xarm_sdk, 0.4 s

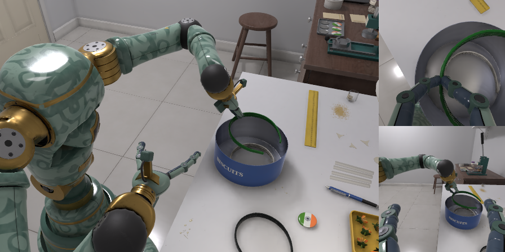R 362 -92 1051, -4 100 -7, 100 5 7, 83, tips 0 -50 96, 0 49 97. L 415 250 884, 29 42 -86, 81 -58 -1, 0, tips 0 4 96, 0 -5 96. Camera 525 -439 1436, -26 71 -65, 94 34 0
right.set_servo_cartesian([362.5, -91.6, 1051.0, 136.6, -84.5, 135.9])
right.set_gripper_position(850)
right.move_thumb(0.0, -49.5, 96.4)
right.move_index(0.0, 49.0, 96.9)
left.set_servo_cartesian([414.9, 250.2, 884.4, -179.6, -30.8, 54.3])
left.set_gripper_position(0)
left.move_thumb(0.0, 3.7, 95.8)
left.move_index(0.0, -4.5, 96.2)

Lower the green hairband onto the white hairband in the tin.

right.set_servo_cartesian([362.4, -91.5, 1051.0, 136.2, -84.4, 136.4])
left.set_servo_cartesian([415.2, 249.9, 871.6, -179.7, -30.6, 55.0])
left.move_thumb(0.0, -13.7, 84.0)
left.move_index(0.0, 20.5, 78.2)
